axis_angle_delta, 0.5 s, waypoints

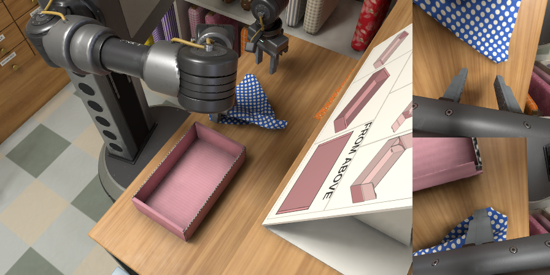R 359 -118 14, 0 1 -100, -98 22 0, 0. L 443 70 71, 0 0 -100, -89 46 0, 47. Base. Camera 647 -710 887, -27 49 -83, 92 38 -8

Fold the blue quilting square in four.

right position: 0.1 -0.3 1.2; rotation: -0.10 -0.03 1.00 2.7
left position: -0.6 -0.7 -0.6; rotation: 0.00 0.01 -1.00 4.1; gripper: 4.3
base: 0.0 0.0 0.0
